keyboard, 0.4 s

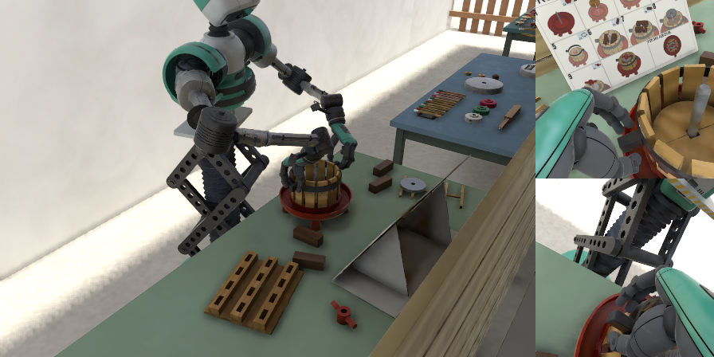R 55 790 1258, 0 100 3, -67 -2 74, 32, tips 15 23 124, 23 71 126, 6 70 125, -10 41 62, -22 40 57. L 209 790 1394, -27 92 -28, -66 3 75, 32, tips 14 -23 124, 23 -70 125, 6 -70 125, -10 -41 62, -22 -40 57. Base. Camera 1695, -2 52 86, 100 3 0

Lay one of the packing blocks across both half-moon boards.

R> r3 ring 0 -1 2 little 1 -1 3 L> ring 0 0 2 little 1 1 2
